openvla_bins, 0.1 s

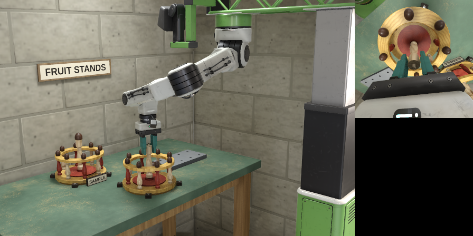R -117 134 1627, 1 98 21, -88 11 -46, 34. Base. Camera 625, -1 -98 -21

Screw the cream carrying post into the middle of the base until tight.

128 128 128 128 88 119 91 128 128 128
